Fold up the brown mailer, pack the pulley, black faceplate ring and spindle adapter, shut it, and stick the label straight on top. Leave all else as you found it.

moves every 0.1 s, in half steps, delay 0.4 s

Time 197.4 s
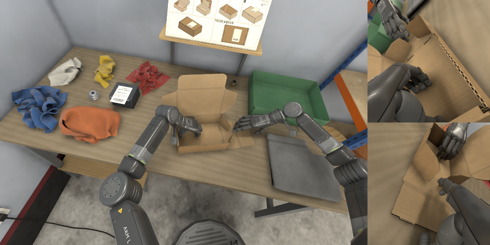C557 R595682357489599500401489502096t516517607i526642599m504629614r484620609l467605595e659636292 L517679350497599512401499487057t515489625i521417625m504417625r488417621l472415609e462636275

R483502497500500502500m500504498r500504499l499503499
R489496496500500512500m500504498r499504499
R493488497500500524500m500504498r499504499l500502499
R498484498500500535500m500504499r499504498l500503499
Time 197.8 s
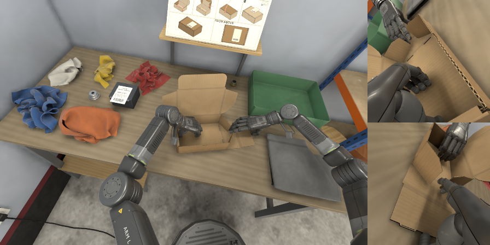C557 R592684357487599500401487502096t516517607i526642599m504635613r484625609l466608594e657638292 L517679350497599512401498487058t515489625i521417625m504417625r488417621l472415609e463636275

R500480498501500538500m500503499r500504498
R500478498501500538500m500504498r500504498l499502499
R498476498500500536500m500504497l499503498
R493472497501498528500m500504497r500503498
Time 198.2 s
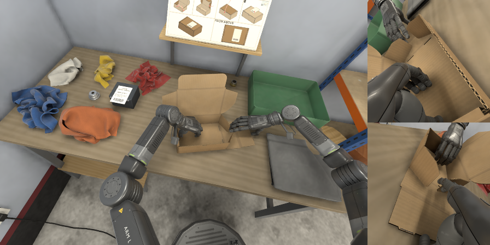C557 R591683357478597501403478502096t515515607i526642599m504640611r483631607l465612593e658639291 L518679350497599512401498487057t515489625i521418625m504417625r488417621l472415609e463636275

R487468496500498520500m500504498r500504498
R479462496500500512500m500503498l499502499e504496501
R470462493500500510500m500503498r500503498e504494501
R464462494500500510500m500504496r499504497l499502499 Li500491500
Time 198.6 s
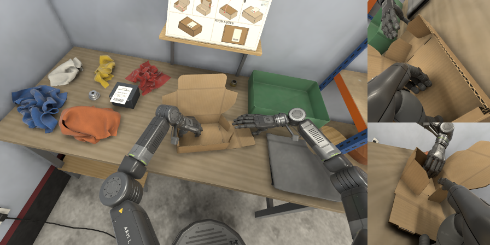C557 R591678357454589501411454502096t516515607i526642599m504645608r483635605l464616591e659644288 L518679350497599512401498487057t515489625i521418625m504417625r488417621l472415609e462636275

R460466493500498512500r499504496l499503498
R456472494500498510500m500503497r499504497
R452480492500498510500r500502497l499503497
R450488493
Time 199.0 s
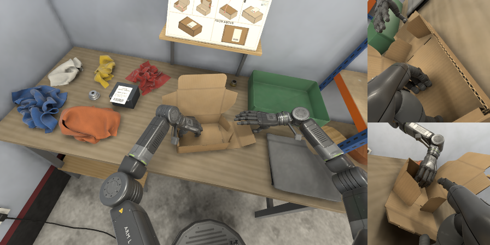C557 R589671357447585502415447502096t515515607i526642599m504649606r483640602l463618590e660644287 L518679350497599512401498487057t515489625i521419625m504417625r488417621l472415609e462636275

R456500494500498500500 Li500491500
R495520497499496486500
R543538500501492473500r500500501
R569552500504488467500r500500501 Li501492500
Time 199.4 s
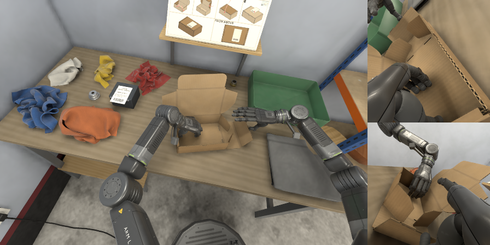C557 R583665356442582502418442502096t516518606i526642599m504653602r482644598l462621588e659644288 L517679350497599512401498487057t515489625i521418625m504417625r488417621l472415609e462636275

R564556497508482466500e507478505
R548552495508484464500e505478507
R538542499506492464500e503478508
R522526500504498475500r500500499 Li500492501
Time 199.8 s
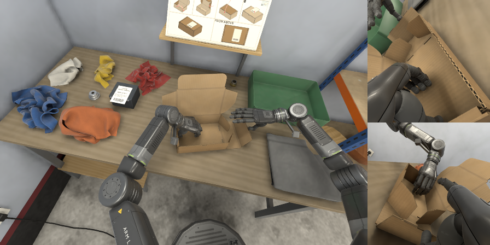C557 R585667356452587501413452498096t515520606i526642599m504653602r482645597l462622586e659642289 L517679350497599512401498487057t515489625i521417625m504417625r488417621l472415609e462636275

R510508500
hold
Rr500501500
Rr500500501 Li500492500
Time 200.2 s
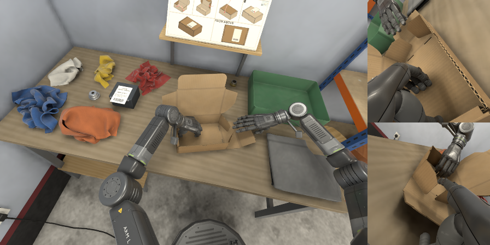C557 R594677355471596502405471489096t516517607i526642599m504653602r482644598l462622586e660639290 L517679350497599512401499487057t515489625i521417625m504417625r488417621l472415609e462636275

R494504499500500498500r500500501
R483512497501500494500
R473516497501500492500
R465510496501500492500 Li500492499
